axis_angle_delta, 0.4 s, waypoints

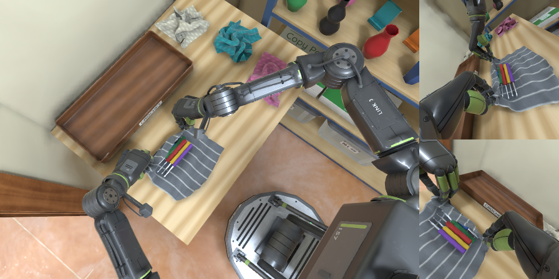R 594 -79 64, -5 20 -98, 98 18 -2, 0, tips 15 39 126, 21 52 126, 4 48 126, -13 47 122, -27 49 110. L 606 94 71, 5 -10 -99, -20 97 -11, 0, tips 16 -43 122, 21 -57 125, 4 -56 125, -13 -53 122, -28 -55 109. Base. Camera 375 97 933, 14 -21 -97, -81 -59 1

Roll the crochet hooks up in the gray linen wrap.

right position: -1.9 0.0 0.1; rotation: -0.20 0.98 -0.03 3.1; thumb: 0.1 1.9 -0.7; index: -0.1 -1.1 -0.4; middle: 0.1 -0.5 -0.3; ring: 0.0 0.0 0.0; little: 0.0 0.1 0.0
left position: -2.2 0.1 0.2; rotation: -0.26 0.96 -0.07 6.6; gripper: 0.0; thumb: 0.1 -0.6 -0.2; index: 0.0 0.5 -0.2; middle: 0.0 0.2 -0.1; ring: 0.0 0.0 0.0; little: 0.0 0.0 0.0
base: 0.0 0.0 0.0
